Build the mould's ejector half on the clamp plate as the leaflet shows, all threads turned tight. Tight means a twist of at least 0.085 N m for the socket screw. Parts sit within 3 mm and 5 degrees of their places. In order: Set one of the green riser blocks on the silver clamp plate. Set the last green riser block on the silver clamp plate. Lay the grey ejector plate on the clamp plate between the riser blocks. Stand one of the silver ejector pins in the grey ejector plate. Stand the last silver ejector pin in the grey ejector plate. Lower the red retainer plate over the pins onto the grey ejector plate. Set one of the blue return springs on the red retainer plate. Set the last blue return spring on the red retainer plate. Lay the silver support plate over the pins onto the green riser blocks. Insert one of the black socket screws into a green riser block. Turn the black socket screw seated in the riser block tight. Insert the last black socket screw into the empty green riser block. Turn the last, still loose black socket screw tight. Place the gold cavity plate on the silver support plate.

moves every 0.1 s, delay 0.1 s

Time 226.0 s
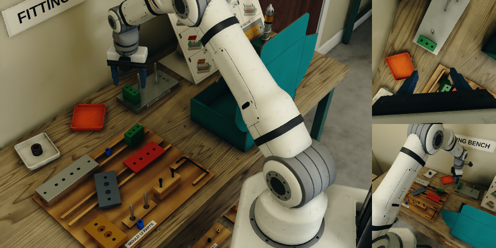C544 R462733527500600500600501496072e511621467

R503502480500482500500
R502503481500481500500
R503504481500481499500
R503504482500482499500
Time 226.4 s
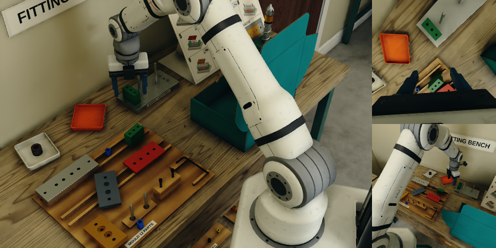C544 R463734518500600500597500524072e511617463

R502505481500482500500
R502506481500481500500
R503506482500481500500
R503507482500482500500
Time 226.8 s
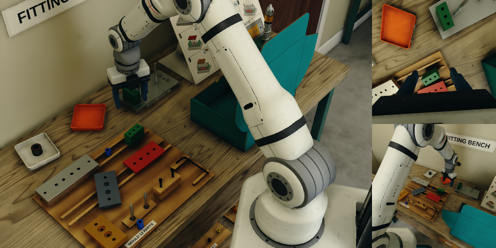C544 R464737510500600500586500551072e511615459

R502508482500482500500
R502508482500481500500
R502508483500482500500
R503508484500482500500
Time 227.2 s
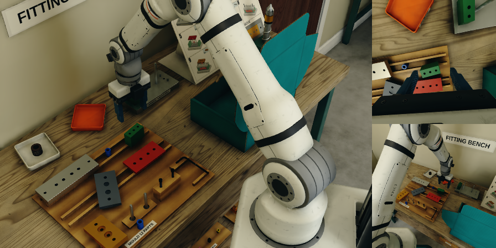C544 R465741502500600500569500572072e510613457

R502507486500485499500
R501504493
R500501498500498500500
hold
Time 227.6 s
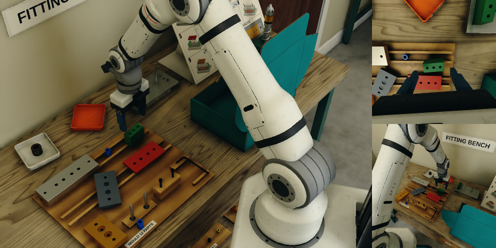C544 R466743499500600500558500581072e509613455

hold
R500510499
R500520499
R500524499
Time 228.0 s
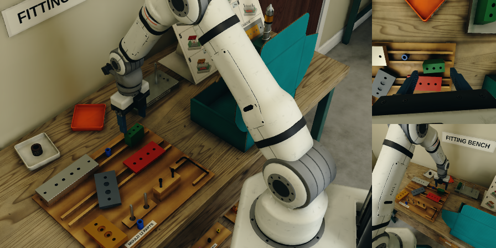C544 R466747498500600500558500581072e508615457

R500523499
R500519500
R500514500
R501507500
